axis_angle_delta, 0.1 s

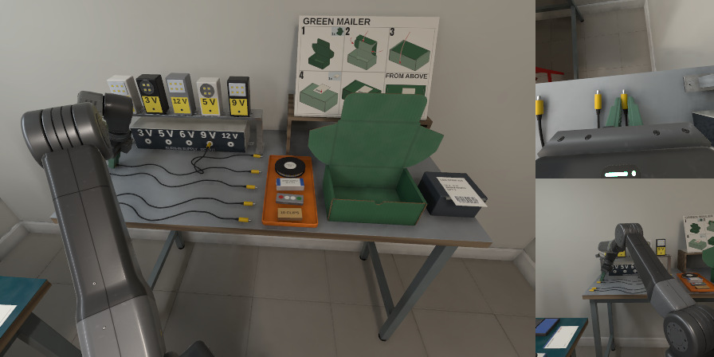R 780 -232 15, 33 27 -90, 62 -78 0, 10. Base. Head -47 39. Camera -109 -64 536, 53 -57 -63, -73 -68 0

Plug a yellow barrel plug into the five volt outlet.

position: -0.1 -0.2 0.7; rotation: -0.09 -0.07 -0.99 3.5; gripper: 0.0
